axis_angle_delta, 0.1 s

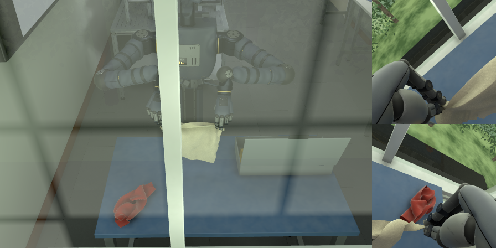R 548 -94 312, 0 0 -100, 95 -30 0, 0, tips 16 41 125, 21 51 126, 5 40 122, -10 43 56, -22 42 51. L 537 154 291, 0 0 -100, -100 6 0, 0, tips 12 -40 125, 24 -46 124, 6 -51 126, -10 -43 56, -22 -41 51. Base. Camera 1820 89 1272, -80 -5 -60, -5 100 -2

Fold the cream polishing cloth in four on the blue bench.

right position: 0.0 0.0 0.0; thumb: 0.3 3.0 -1.4; index: -0.2 -1.7 -0.7; middle: -0.1 -0.6 -0.4; ring: 0.0 0.0 0.0; little: 0.1 0.0 0.1
left position: 0.0 0.0 0.0; rotation: 0.73 -0.04 -0.68 0.1; thumb: 0.6 -3.1 -1.4; index: -0.6 1.2 -0.6; middle: -0.1 1.4 -0.9; ring: 0.0 0.0 0.0; little: 0.1 0.1 0.1
base: 0.0 0.0 0.0
